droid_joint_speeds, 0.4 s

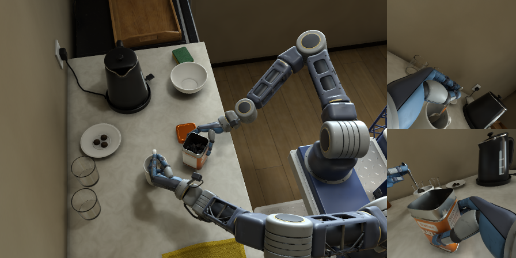R joints 99 83 67 134 -7 -20 -13, 627 -282 54, 53 71 -46, 80 -60 -1, 71, tips 13 -1 105, 18 84 106, 4 81 105, -10 79 102. L joints 10 58 41 104 -35 -52 80, 776 -196 182, 11 -99 7, -99 -11 6, 0, tips 12 -33 104, 20 -42 105, 4 -43 105, -8 -36 47. Torso joints 577. Camera 769 359 1178, -11 -54 -84, -98 18 1

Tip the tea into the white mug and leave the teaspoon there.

[0.00, 0.00, 0.00, 0.00, 0.00, 0.00, 0.00, 0.31, 0.000, 0.000, 0.000, 0.000, 0.000, 0.000, 0.000, 0.000, 0.000, 0.000, 0.000, 0.000, 0.06, 0.10, 0.13, -0.25, -0.13, 0.54, 0.47, 1.00, 0.000, 0.000, 0.000, 0.000, 0.000, 0.000, 0.000, -0.002, 0.003, 0.000, 0.000, 0.000, 0.000]
